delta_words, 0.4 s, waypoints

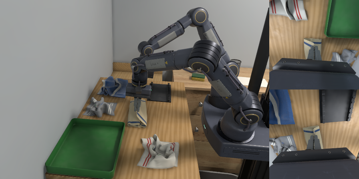R 54 605 1210, -5 100 1, 99 5 -13, 2. L 24 605 985, -5 100 1, -99 -5 14, 2. Base. Camera 706, 1 46 89, 100 -2 0

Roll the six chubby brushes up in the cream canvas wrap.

R right 35 up 6 near 4 tipleft 3 close 2 L right 35 up 6 near 5 tipaway 1 tipleft 3 close 2 B500500500
